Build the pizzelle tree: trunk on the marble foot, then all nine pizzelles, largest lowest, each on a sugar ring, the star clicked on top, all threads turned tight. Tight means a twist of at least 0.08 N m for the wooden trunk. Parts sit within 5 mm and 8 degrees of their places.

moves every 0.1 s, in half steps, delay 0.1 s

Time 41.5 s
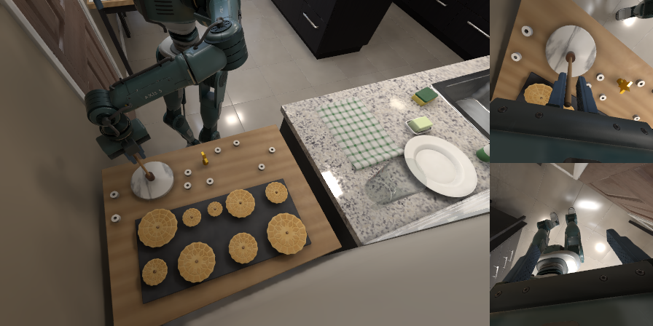C561 R378599446499600500412499548110e331532503 L429647328500600500570500571018e494575362

L500500500502392500500
L498500500500392500500
L500500500500400500500e498490502
L500500500500434500500
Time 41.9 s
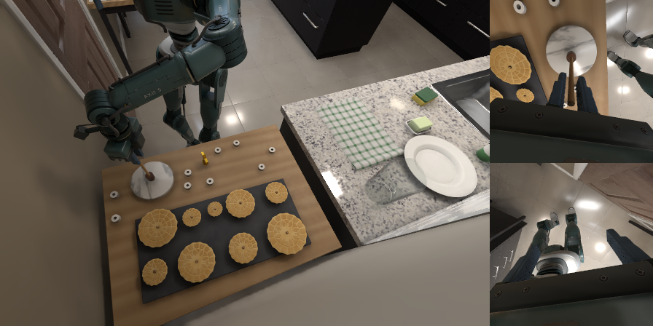C561 R378599446499600500412499548110e331532503 L429647328500600500500500600018e493574362

hold
hold
L500500500500500500482
hold
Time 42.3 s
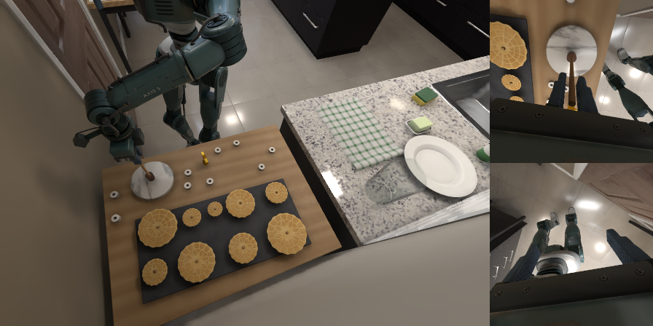C561 R378599446499600500412499548110e331532503 L429647328501600500480500598018e493573362

hold
L500502500
hold
hold
L500502500500544500500
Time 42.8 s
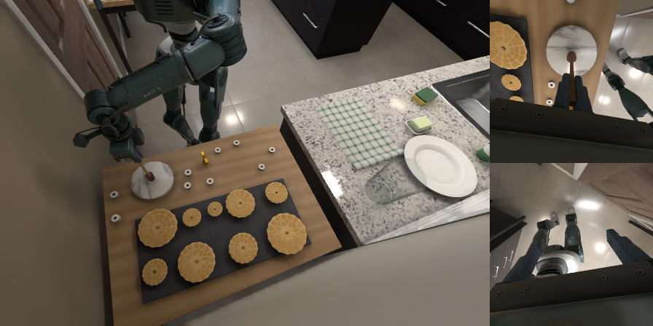C561 R378599446499600500412499548110e331532503 L429647328500600500480500598007e493573362

L500502500500588500500
L500502500498608500500e502508498
L500502502498608500500
L502502502498608500500
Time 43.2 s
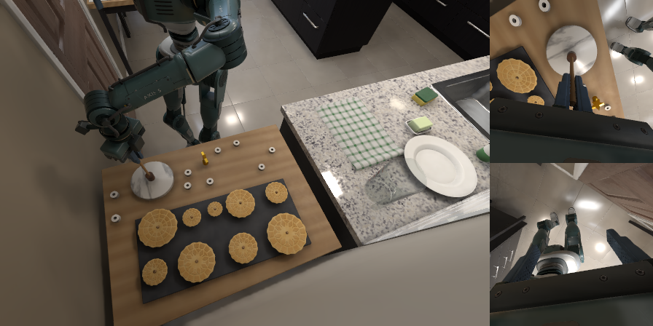C561 R378599446499600500412499548110e331532503 L429647328500600500538500592007e493574362

L502504502498608500500e506504501
L502504502500610500500
L502504504498610500500
L502504504498608500500
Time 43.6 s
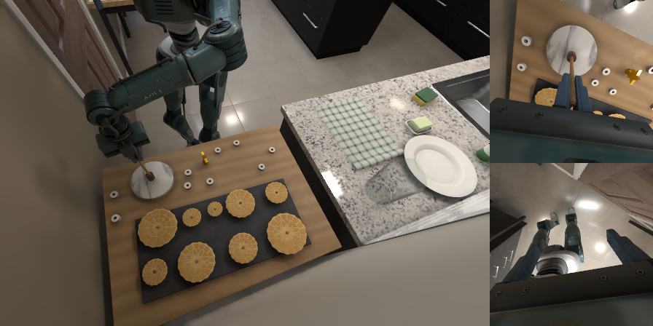C561 R378599446499600500412499548110e331532503 L429647327500600500592500539007e494576362

L504506504498610500500e502506498
L504506502500610498500
L504506502500608498500
L504506504500608498500e502506500
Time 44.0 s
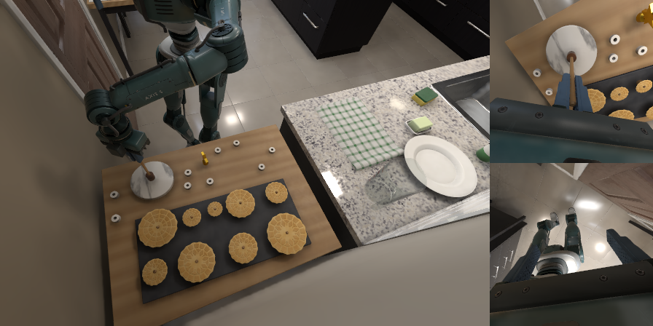C561 R378599446499600500413499548110e331532503 L429647328500600500593500462007e495577362

L504506504498610498500
L504506504498610498500
L506506503498608498500e504504500
L506506503500608498500
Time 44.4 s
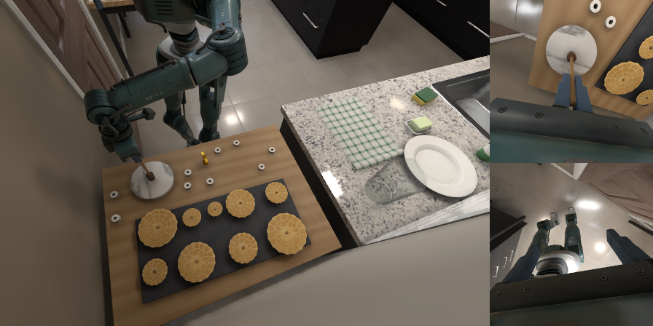C561 R378599446499600500412499548110e331532503 L429647328499600500539500408007e495579361

L506506503500608498500
L506506501500610498500e502504500
L504506498498610498500
L504506496498608500500
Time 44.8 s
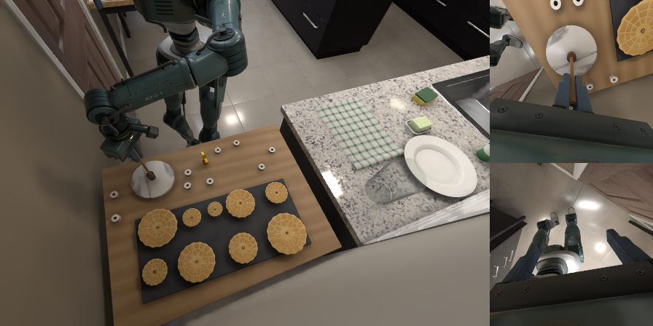C561 R378599446499600500412499548110e332532503 L429647329500600500463500407007e495579361

L504506496498608500500
L507506495498608500500e504502500
L505506494498610500500
L504506496498610500500
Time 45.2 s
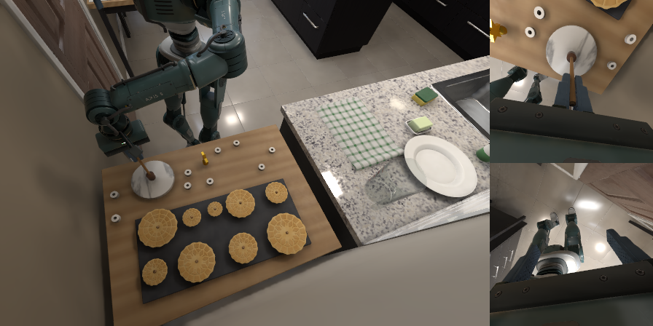C561 R378599446499600500412499548110e331532503 L429647329500600500408500461007e495580361

L504506496498608500500
L504506496498608500500e504504500
L504506496498608500500
L504506496498610500500
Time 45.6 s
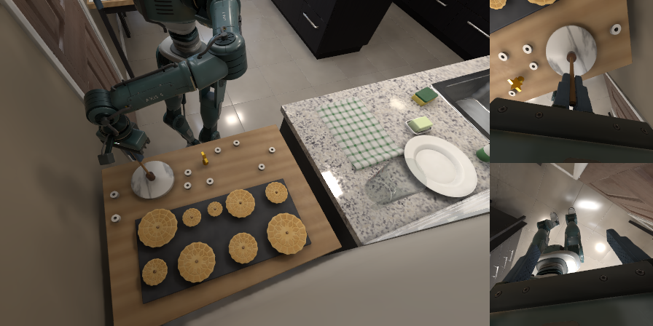C561 R378599446499600500412499548110e331532503 L429647329501600500407501537007e495582361

L505504494500600500500e502502500
L503504494500564500500
L502504496500526500500
hold
